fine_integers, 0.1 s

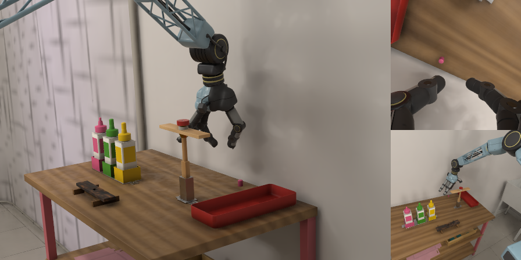R 920 192 142, 16 12 -98, -56 83 0, 33, tips 0 -30 176, 30 121 160, 0 27 178, -30 116 165. Camera 165 -1229 516, 42 88 -21, 90 -44 -5
92046,19200,14157,-8702,28167,930,3341,0,-2973,17577,3035,12148,15988,0,2697,17805,-3034,11553,16474

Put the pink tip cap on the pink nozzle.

93370,17863,11772,-7475,28250,763,3358,0,-2978,17555,3034,12517,15628,0,2764,17788,-3034,12087,15987
